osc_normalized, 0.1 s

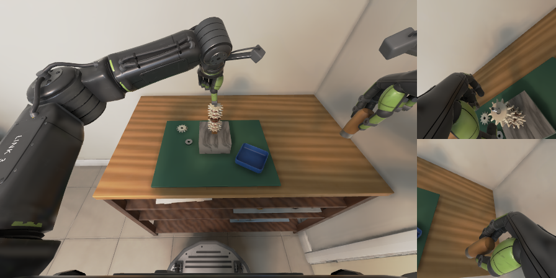R 369 -361 1109, 0 1 -100, 91 -41 0, 19, tips 15 29 124, 24 65 126, 6 60 124, -10 43 56, -22 42 51. L 554 -25 1047, -1 1 -100, -100 0 1, 34, tips 15 -13 111, 15 -80 112, 6 -43 74, -10 -40 66, -22 -39 59. Base. Head 0 49. Camera 101 -4 1349, 66 0 -75, 0 -100 0

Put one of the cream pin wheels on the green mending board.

[0.002, 0.004, 0.002, 0.000, 0.000, 0.000, 0.91, 0.000, 0.000, 0.000, 0.000, 0.000, 0.000, 0.000, 0.000, 0.000, 0.000, 0.000, 0.000, 0.000, 0.000, 0.000, 0.001, -0.003, 0.000, 0.000, 0.000, 0.000, 0.29, 0.000, 0.000, 0.000, 0.000, 0.000, 0.000, 0.000, 0.000, 0.000, 0.000, 0.000, 0.000, 0.000, 0.000, 0.000, 0.000, 0.000, 0.000, 0.000, 0.000]
